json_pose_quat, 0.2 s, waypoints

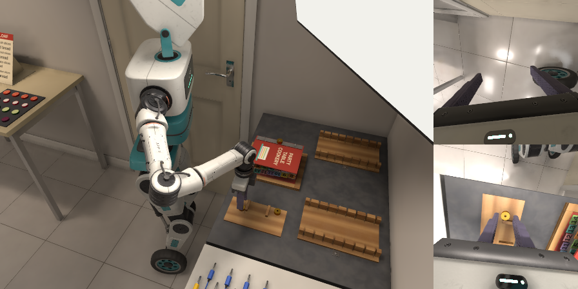R 373 -331 867, 0 0 -100, 25 97 0, 38. L -180 325 394, -34 0 -94, 94 3 -34, 128. Base. Camera 359 -1116 1860, -7 74 -67, 100 8 -2
{"right": {"position": [0.373, -0.331, 0.867], "rotation": [0.000, -0.127, -0.992, 0.000], "gripper": 0.038}, "left": {"position": [-0.180, 0.325, 0.394], "rotation": [0.125, -0.688, -0.705, 0.120], "gripper": 0.128}, "base": [0.000, 0.000, 0.000]}

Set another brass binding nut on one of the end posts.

{"right": {"position": [0.374, -0.333, 0.851]}, "left": {"position": [-0.181, 0.325, 0.394], "rotation": [0.126, -0.684, -0.708, 0.122]}}
